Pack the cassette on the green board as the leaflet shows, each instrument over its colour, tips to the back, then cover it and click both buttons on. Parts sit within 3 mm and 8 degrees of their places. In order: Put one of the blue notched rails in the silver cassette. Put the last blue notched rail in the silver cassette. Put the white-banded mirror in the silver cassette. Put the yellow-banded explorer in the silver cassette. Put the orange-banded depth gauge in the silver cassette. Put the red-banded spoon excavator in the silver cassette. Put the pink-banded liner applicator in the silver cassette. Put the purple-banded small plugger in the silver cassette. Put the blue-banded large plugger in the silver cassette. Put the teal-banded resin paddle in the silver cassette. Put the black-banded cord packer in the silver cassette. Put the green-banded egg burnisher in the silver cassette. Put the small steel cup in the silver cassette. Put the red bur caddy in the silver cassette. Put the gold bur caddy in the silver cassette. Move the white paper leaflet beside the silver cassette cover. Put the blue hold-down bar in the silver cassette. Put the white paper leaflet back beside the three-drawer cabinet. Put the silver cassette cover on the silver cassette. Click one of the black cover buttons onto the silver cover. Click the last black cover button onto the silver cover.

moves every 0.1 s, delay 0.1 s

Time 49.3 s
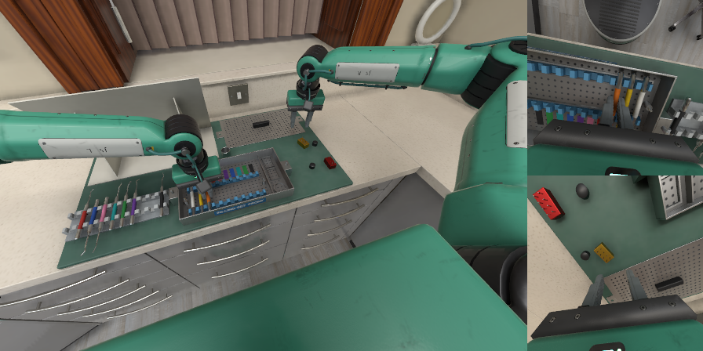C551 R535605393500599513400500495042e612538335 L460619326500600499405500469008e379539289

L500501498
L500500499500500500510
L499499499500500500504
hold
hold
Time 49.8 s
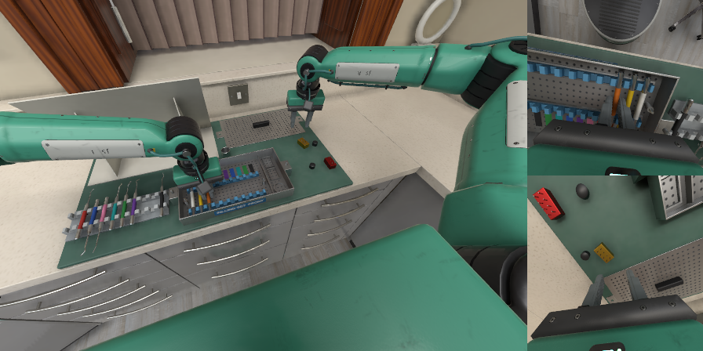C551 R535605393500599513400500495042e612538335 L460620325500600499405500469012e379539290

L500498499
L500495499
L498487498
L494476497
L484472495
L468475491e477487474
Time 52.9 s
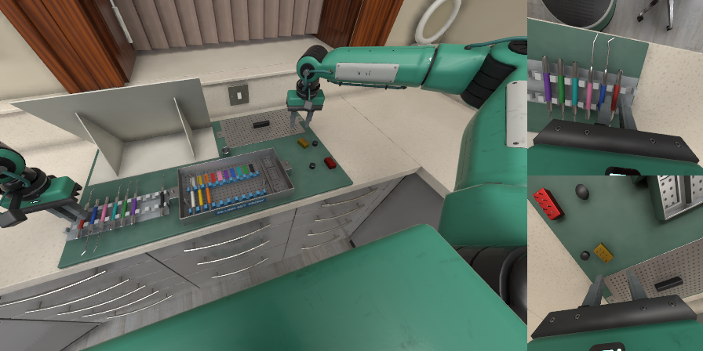C551 R535605393500599513400500495042e612538335 L380617306500600499405500469015e342547223

L500507499
L500504500
L501502500
hold
hold
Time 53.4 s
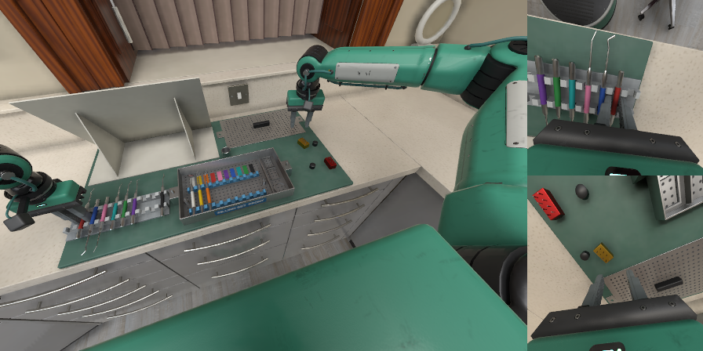C551 R535605393500599513400500495042e613538335 L380620306500600500405500469015e342548223

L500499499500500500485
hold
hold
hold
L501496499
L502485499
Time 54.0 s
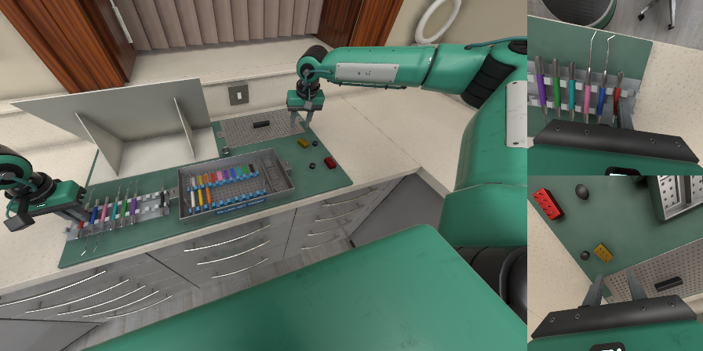C551 R535605393500599513400500495042e612538335 L380620306500600500405500469008e342548223

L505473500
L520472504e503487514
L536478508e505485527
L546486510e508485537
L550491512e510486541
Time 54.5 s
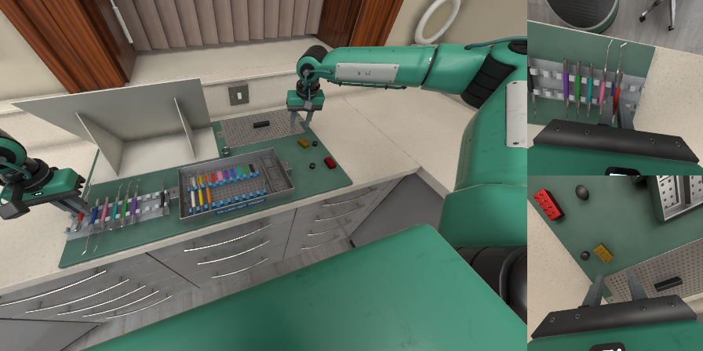C551 R535605393500599513400500495042e613538335 L387610308500600500405500469009e343544228

L552494512500500500500e513488545
L553496512e516489547
L555498512e519490549
L556498512e523490550
L555499512e526491549
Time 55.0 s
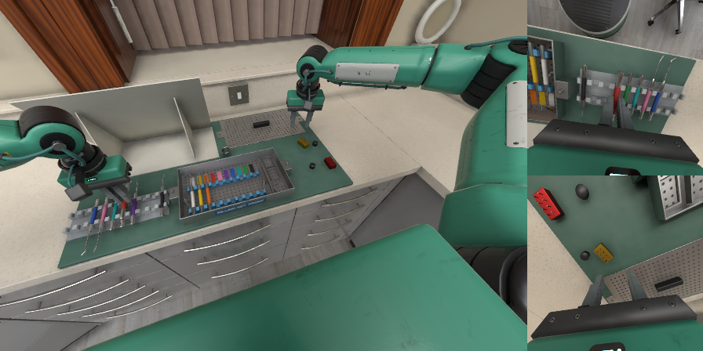C551 R535605393500599513400500496042e612538335 L414607315499600499405499469008e350537250

L554499513500500499500e527495547
L552500512e531495546
L550502511e532496543
L549503511e533498540
L547504511e533501537
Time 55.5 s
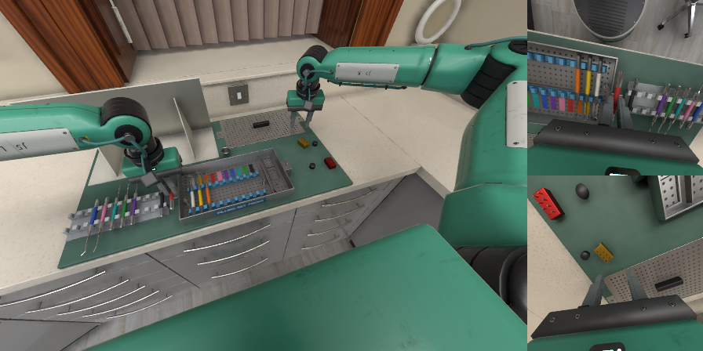C551 R535605393500599513400500496042e612538335 L439607321499600499405499469008e365533274

L543507509e532504533
L540510508e531506530
L530514506e524508523
L519515504
L508510501
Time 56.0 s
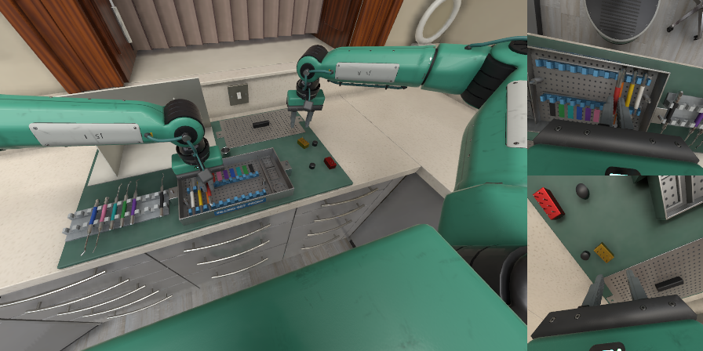C551 R535605393500599513400500496042e612538335 L462611326499600499405499469008e381534291

hold
hold
hold
L499503499
L498507499
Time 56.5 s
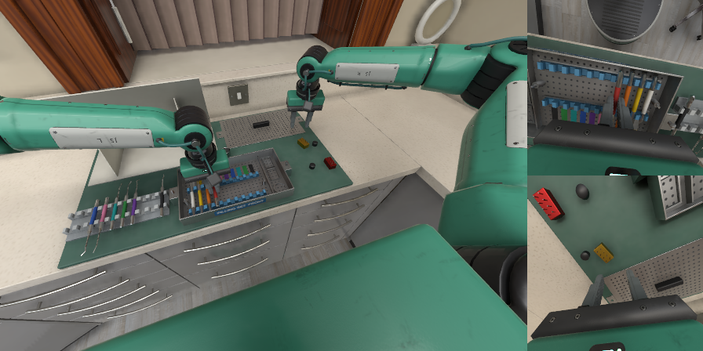C551 R535605393500599513400500495042e612538335 L465615327499600500405499469008e383536292

L498510499
L498509499
L499507499
L500504499
hold
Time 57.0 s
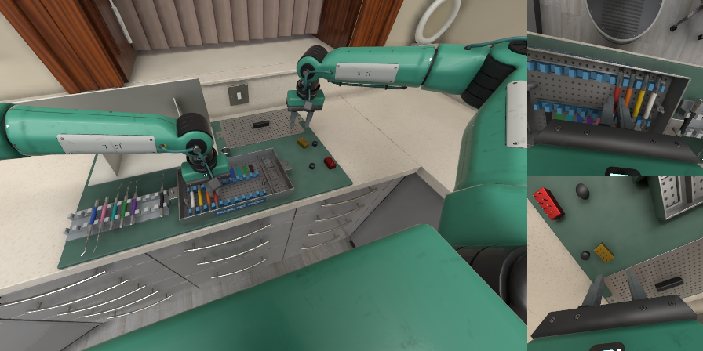C551 R535605393500599513400500496042e612538335 L465620328499600499405499469008e383539293

L500501498500500500510
L499501498500500500504
hold
hold
L499498499
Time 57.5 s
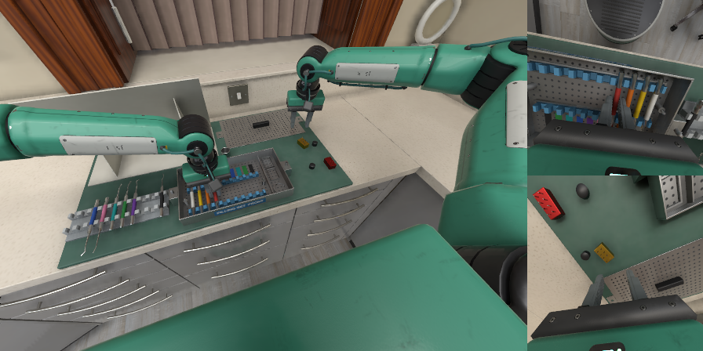C551 R535605393500599513400500496042e612538335 L465620327499600500405499469012e383539293

L500496499
L500492499
L497483498
L491474497
L477475494
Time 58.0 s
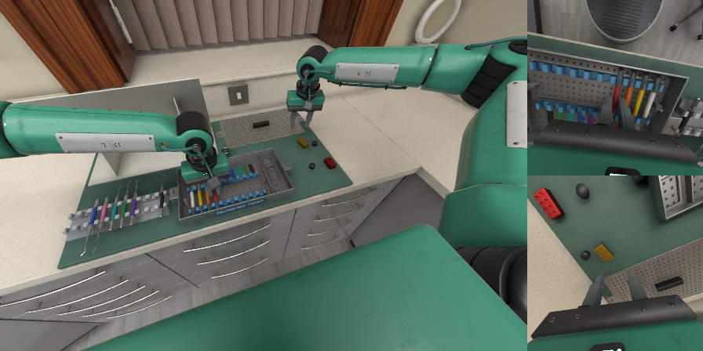C551 R535605393500599513400500495042e612538335 L464617327499600499405499469012e383537292

L463481490500499500503e470491472
L454488488e465495466
L450492487500500500500e465499463
L449495487e465503461
L449497487e467506460
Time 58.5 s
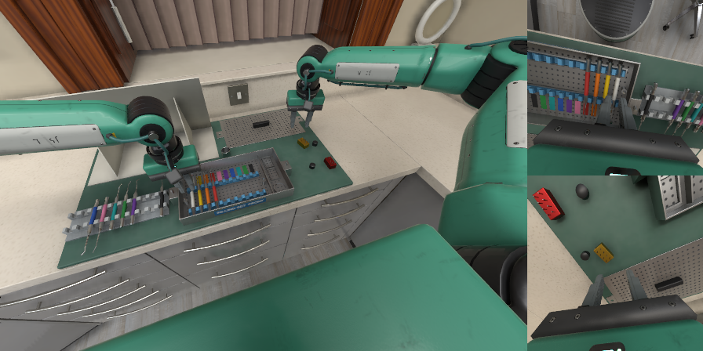C551 R535605393500599513400500495042e612538335 L446608323500600500405500469015e368533278

L448498487e469507458
L448499487e472508457
L448500487e476507457
L449502487e479507458
L452503488
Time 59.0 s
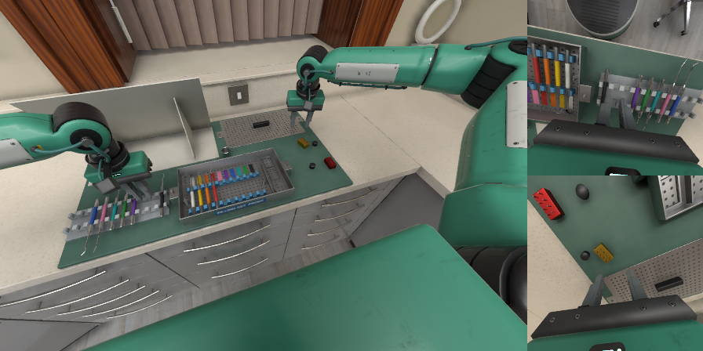C551 R535605393500599513400500495042e612538335 L419608317500600500405500469015e352536255

L455503489
L457506489
L461509490
L471512492
L482513494
